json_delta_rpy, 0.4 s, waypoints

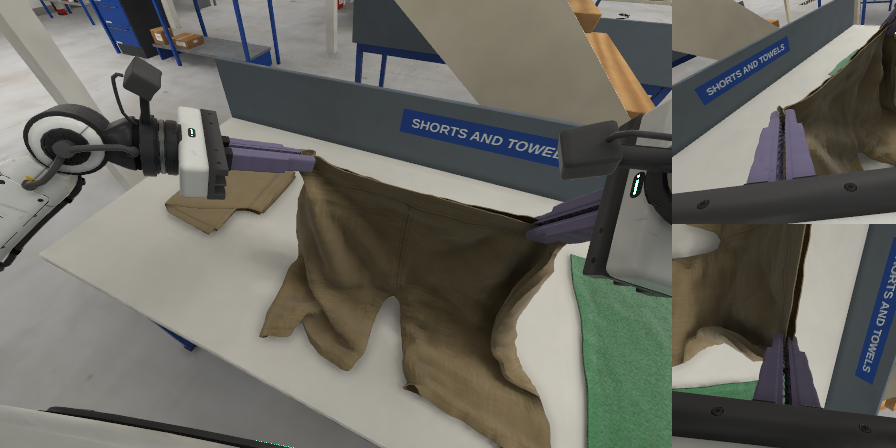R 398 -205 1111, 52 -6 -85, 82 -22 52, 3. L 485 112 1115, 48 -80 -36, -87 -50 -6, 4. Base. Head 9 49. Camera 152 12 1365, 65 10 -76, 15 -99 0

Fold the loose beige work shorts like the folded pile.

{"right": {"position": {"x": -3.6, "y": -0.4, "z": 2.7}, "rotation": {"roll": -0.1, "pitch": -0.5, "yaw": 0.0}, "grip": 0.02}, "left": {"position": {"x": -3.3, "y": 1.4, "z": 2.2}, "rotation": {"roll": 0.0, "pitch": -0.3, "yaw": 0.3}, "grip": 0.00}, "base": {"forward": -2.4, "left": 0.0, "turn_left": 0.0}, "head": {"pan": 0.0, "tilt": -0.1}}
